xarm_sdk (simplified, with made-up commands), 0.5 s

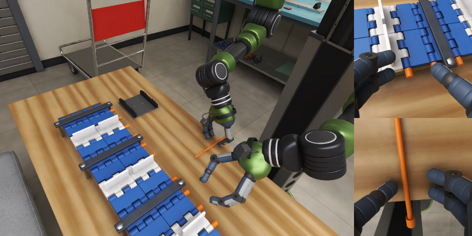R 376 13 18, 0 1 -100, 28 -96 -1, 33, tips 0 -26 146, 12 24 147, -12 25 147. L 535 220 126, 77 -3 -64, -4 -100 0, 40, tips 0 29 146, 12 -28 146, -12 -28 147. Base. Camera 742 414 581, -34 -65 -68, -91 40 7
right.set_servo_cartesian([375.6, 13.4, 18.2, -179.7, -0.3, 16.1])
right.set_gripper_position(225)
right.move_thumb(0.0, -26.1, 145.6)
right.move_index(11.5, 24.2, 146.9)
right.move_middle(-11.5, 24.5, 146.7)
left.set_servo_cartesian([534.6, 220.4, 125.6, 179.8, -50.1, -2.0])
left.set_gripper_position(271)
left.move_thumb(0.0, 29.5, 145.8)
left.move_index(11.5, -27.8, 146.4)
left.move_middle(-11.5, -27.9, 146.6)
base.move(0.0, 0.0, 0.0)

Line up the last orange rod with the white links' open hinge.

right.set_servo_cartesian([373.7, 13.2, 31.9, -179.7, -0.2, 16.6])
right.set_gripper_position(228)
right.move_thumb(0.0, -26.3, 146.0)
right.move_index(11.5, 24.7, 146.8)
right.move_middle(-11.5, 25.0, 146.7)
left.set_servo_cartesian([534.4, 220.5, 125.7, 179.8, -50.1, -2.1])
left.move_thumb(0.0, 29.4, 145.9)
left.move_index(11.5, -27.4, 146.2)
left.move_middle(-11.5, -28.0, 146.6)
